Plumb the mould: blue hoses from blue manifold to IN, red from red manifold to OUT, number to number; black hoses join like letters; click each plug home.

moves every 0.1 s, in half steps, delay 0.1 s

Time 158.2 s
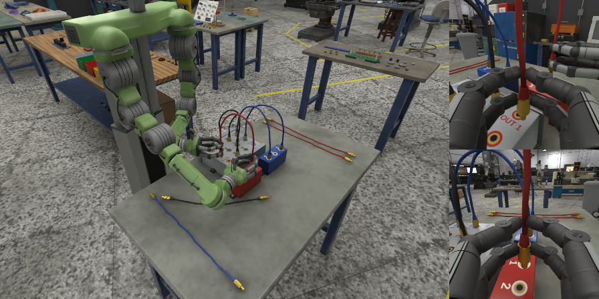C538 R527677460558500582582500442003t518492646i518510647m482513646r482487645e437647456 L495679481599500490490501401002t518507645i518490646m482487646r482513646e446671564

R516512527 L530510502
Re497514508
Le500464494
Re500506500
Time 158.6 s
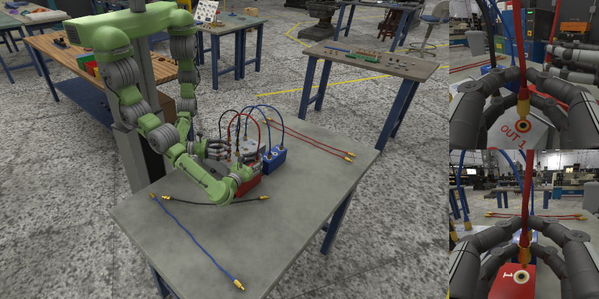C538 R532680466558500581581500442003t518492646i518510647m482513646r482487645e439649458 L502682482600501493493501400002t518507645i518490646m482487646r482513646e447671562

Re500506500 Le500476496
L500502502
hold
hold
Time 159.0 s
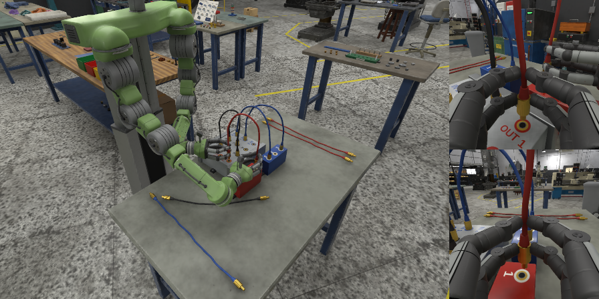C538 R531680465558500581581500442003t518492646i518510647m482513646r482487645e439650458 L502681482600500493493501400002t518507645i518490646m482487646r482513646e447666561

hold
R495508508496500500500 L496502504498500500500
R491518511494500500500 L496506504496500500500
R493520510 L496510504
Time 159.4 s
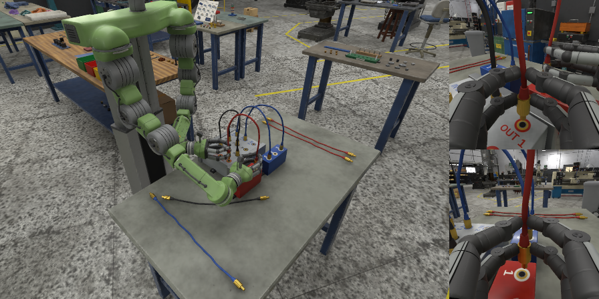C538 R531682466558502581581499442003t518492646i518510647m482513646r482487645e438651459 L502682482600500493493499400002t518507645i518490646m482487646r482513646e447667562

R498514506 L498510504
R500512502 L500514502
R500514502 L500516502
R498516502 L500516502
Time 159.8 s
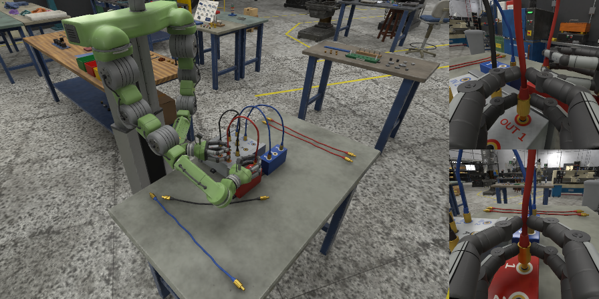C538 R531686467558502581581498442003t518492646i518510647m482513646r482487645e439652459 L501685482600500493493499400002t518507645i518490646m482487646r482513646e447667561

R498514502e504508496 L498514502
Re502510498
R498510502 Lt501458465
hold
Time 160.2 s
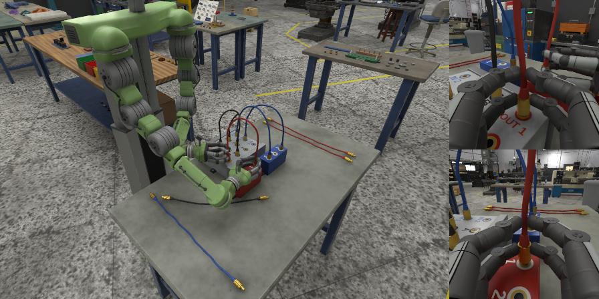C538 R531687467558501581581498442003t518492646i518511647m482513646r482487645e439653458 L501686482600500493493499400002t518507645i518490646m482487646r482513646e447668561

L500504502
R498506502 L500506502500500502500
R500514502498500502500 L502514502500500504500
R500524502496500502500 L502524502
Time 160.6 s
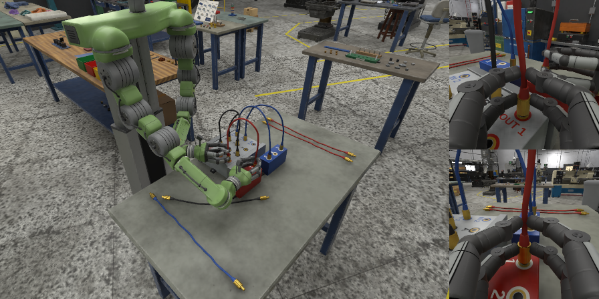C538 R531687467558501581581498442003t518492646i518511647m482513646r482487645e439653458 L501686482600500493493499400002t518507645i518490646m482487646r482513646e447668561

R502534502496500504500 L504534500502500506500
R502542502 L506540500
R504540502498500506500 L508540501503500508500
Re500512502 L510540501
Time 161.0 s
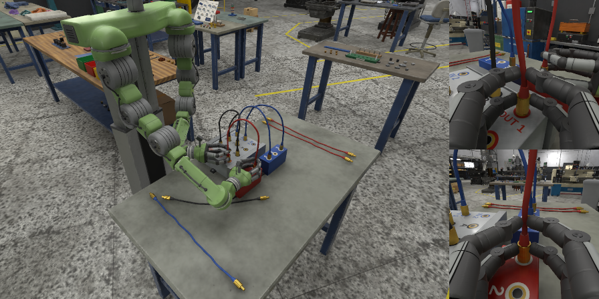C538 R531689467559503581581496441003t518492646i518511647m482512646r482487645e441652457 L501687482600500493493498400002t518507645i518490646m482487646r482513646e447668560

Re498518504
R504530500e494518506 L508536503
R500516502502498502500e487518509 L506520504502500504500e500498504
R498502502504498500500e483516511 L502506504502500500500
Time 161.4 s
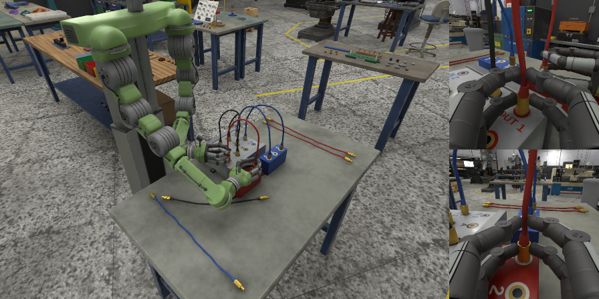C538 R531689467559503581581496441003t518492646i518511647m482512646r482487645e441653457 L501688482600501493493498400002t518507645i518490646m482486646r482513646e447668559

R498496502e487510509 L502500504
R498492502502500500500e491504507 L500498504
Re498500502
hold
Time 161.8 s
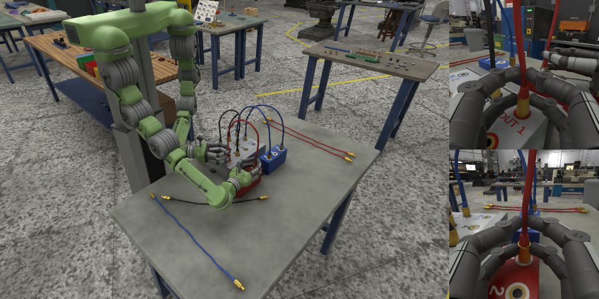C538 R531689467558502581581498442003t518492646i518510647m482513646r482487645e438656459 L502687482600501493493499400002t518507645i518490646m482487646r482513645e447667561

hold
hold
R498498502 L500514502
R498502502 L504526502500500502500
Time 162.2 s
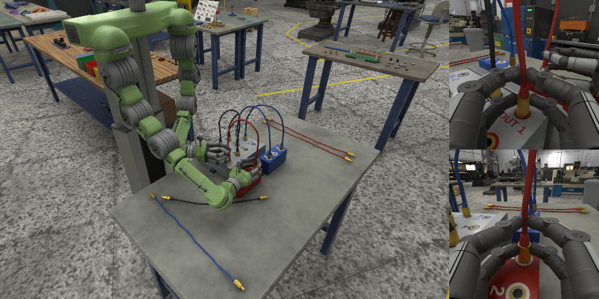C538 R531688467558502581581498442003t518492646i518510647m482513646r482487645e438656459 L502687482600501493493499400002t518507645i518490646m482487646r482513645e447667561

R498504502 L504538504502500506500
L506548504501498508500
R500506500 L508542503
L508540503r500447448
